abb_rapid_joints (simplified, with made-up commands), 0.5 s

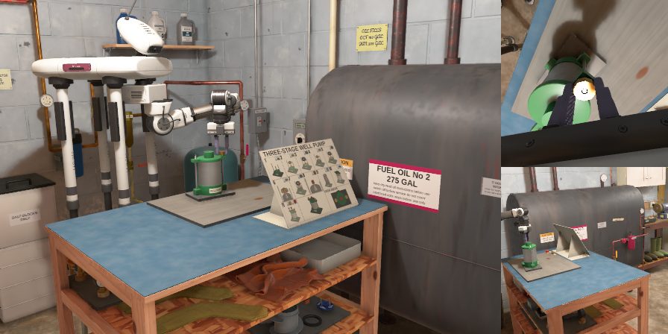R joints -43 99 73 127 73 97 -7, 576 -137 195, 1 0 -100, 98 17 1, 28. Torso joints 674. Base. Camera 1122 -1962 542, -22 95 -21, 97 22 -1
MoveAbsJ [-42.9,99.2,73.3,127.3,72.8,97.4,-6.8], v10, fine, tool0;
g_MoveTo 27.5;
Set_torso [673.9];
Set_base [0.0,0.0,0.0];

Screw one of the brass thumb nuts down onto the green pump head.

MoveAbsJ [-42.7,98.6,73.1,127.4,73.2,97.8,54.1], v10, fine, tool0;
g_MoveTo 21.7;
